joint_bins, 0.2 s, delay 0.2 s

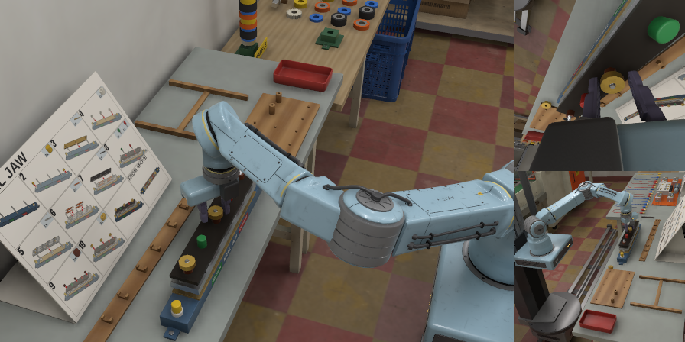R joints -55 73 -88 88 38 108 153, 606 152 110, 0 1 -100, 65 76 1, 36. Torso joints 505. Base. Camera 238 988 1003, 25 -71 -66, -94 -33 0

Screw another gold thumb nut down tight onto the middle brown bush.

136 113 151 121 119 107 62 121 128 128 128 128
